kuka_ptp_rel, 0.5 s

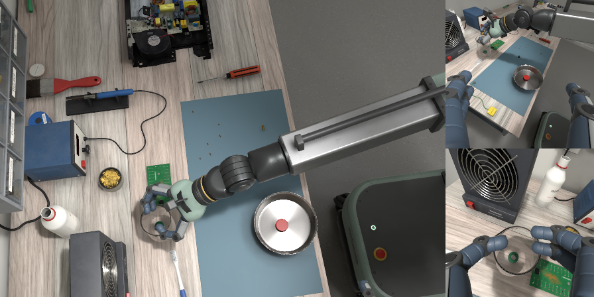R joints -10 82 272 0 -27 73, 922 -18 110, 80 14 -58, 33 -91 24, 28, tips 0 -23 129, 12 21 130, -12 23 131. L joints 28 96 123 59 -99 10, 604 228 276, 31 -80 -52, -89 -43 13, 126, tips 0 75 145, 12 -74 147, -12 -74 147. Torso joints 701. Camera 774 231 1121, -3 -36 -93, -99 13 -2

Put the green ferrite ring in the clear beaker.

R: PTP_REL {A1 -0.04, A2 5.99, A3 -44.9, A4 -0.10, A5 -6.00, A6 0.12}
R: GRIP(66.0)
R: SET_thumb({thumb_x 0.0, thumb_y -20.0, thumb_z 14.6})
R: SET_index({index_x 0.0, index_y 19.7, index_z 14.6})
R: SET_middle({middle_x 0.0, middle_y 19.0, middle_z 13.6})
